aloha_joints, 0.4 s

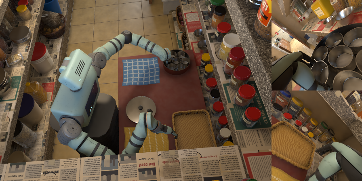R joints 64 29 -25 105 86 -141 101, 550 -110 1041, 0 0 -100, 100 0 0, 81, tips 13 -10 103, 18 89 104, 3 90 105. L joints 38 75 -40 89 84 -117 155, 459 545 856, 0 0 -100, 9 -100 0, 37, tips 13 -6 105, 13 -74 106, 5 -38 53. Torso joints 241. Base. Camera 616 -570 2270, -20 49 -85, 97 21 -11
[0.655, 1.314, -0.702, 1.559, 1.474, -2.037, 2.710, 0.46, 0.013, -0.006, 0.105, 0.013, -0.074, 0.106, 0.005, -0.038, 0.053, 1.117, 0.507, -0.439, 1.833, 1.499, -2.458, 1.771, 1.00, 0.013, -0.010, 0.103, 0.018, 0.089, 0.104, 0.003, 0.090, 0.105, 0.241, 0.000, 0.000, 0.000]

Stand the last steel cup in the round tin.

[0.646, 1.296, -0.709, 1.543, 1.442, -2.010, 2.701, 0.28, 0.013, -0.016, 0.104, 0.014, -0.065, 0.106, 0.005, -0.038, 0.052, 1.117, 0.507, -0.439, 1.833, 1.499, -2.458, 1.771, 1.00, 0.013, -0.010, 0.103, 0.018, 0.089, 0.104, 0.003, 0.090, 0.105, 0.241, 0.000, 0.000, 0.000]
